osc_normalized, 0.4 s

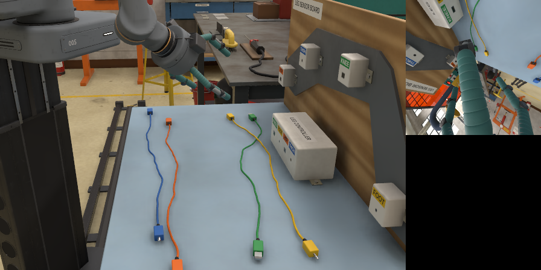R 429 195 161, 28 77 -57, -21 -53 -82, 128. Base. Camera 862 -747 460, -41 82 -40, 89 45 0

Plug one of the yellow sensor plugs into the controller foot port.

[0.000, 0.000, 0.000, 0.000, 0.000, 0.000, -1.00, 0.287, -0.471, 0.351]
